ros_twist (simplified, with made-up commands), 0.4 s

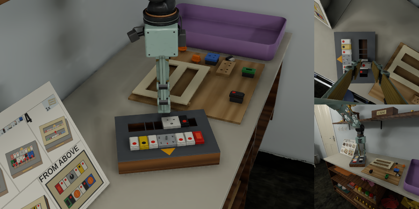R 1001 46 121, -2 -1 -100, 39 -92 1, 45. Base. Camera 614 936 758, 35 -75 -56, -91 -41 -1

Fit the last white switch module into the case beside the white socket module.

twist: {linear: {x: 0.022, y: 0.051, z: -0.032}, angular: {x: -0.01, y: 0.00, z: 0.28}}
gripper: {position: 0.036}
cmd_vel: {linear: {x: 0.000, y: 0.000}, angular: {z: 0.000}}
